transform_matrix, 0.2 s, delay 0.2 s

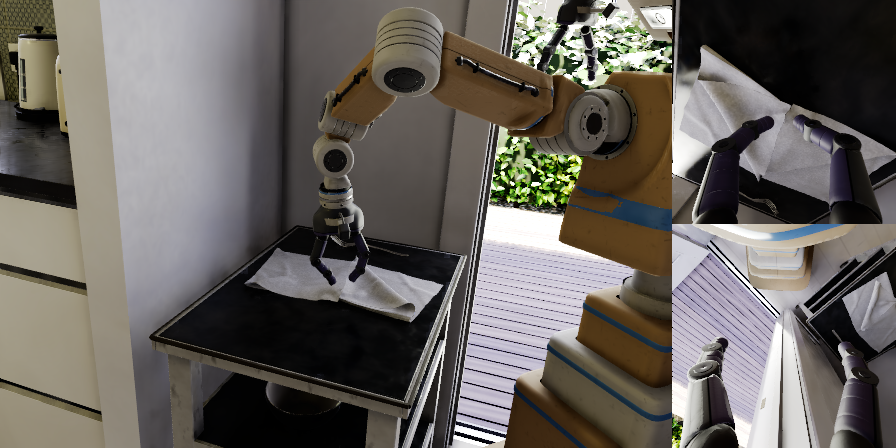R 281 45 1110, 0 0 -100, 0 100 0, 126, tips 0 -74 146, 0 74 147. L 258 549 738, 0 -13 -99, 25 96 -13, 22, tips 0 19 146, 0 -19 146. Camera -581 973 1182, 85 -41 -34, -42 -91 5
right matrix: -1.000 -0.001 0.000 0.281 -0.001 1.000 0.000 0.045 0.000 0.000 -1.000 1.110; gripper: 0.126; thumb: 0.000 -0.074 0.146; index: 0.000 0.074 0.147
left matrix: -0.969 0.247 -0.003 0.258 0.246 0.960 -0.133 0.549 -0.030 -0.129 -0.991 0.738; gripper: 0.022; thumb: 0.000 0.019 0.146; index: 0.000 -0.019 0.146

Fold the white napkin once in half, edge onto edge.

right matrix: -1.000 -0.001 0.000 0.280 -0.001 1.000 0.000 0.045 0.000 0.000 -1.000 1.110
left matrix: -1.000 -0.013 0.025 0.256 -0.017 0.981 -0.196 0.549 -0.022 -0.196 -0.980 0.734; index: 0.000 -0.020 0.147
